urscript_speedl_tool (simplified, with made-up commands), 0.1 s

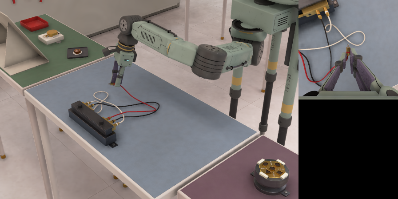R -143 857 1458, -27 96 -1, -29 -7 96, 9. Base. Camera 938, -1 54 84, 100 2 0

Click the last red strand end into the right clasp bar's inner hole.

speedl(in_tool([0.172, -0.184, 0.035, 0.21, -0.33, -0.94]), a=5)
rq_move(255)
set_base([0.000, 0.000, 0.00])
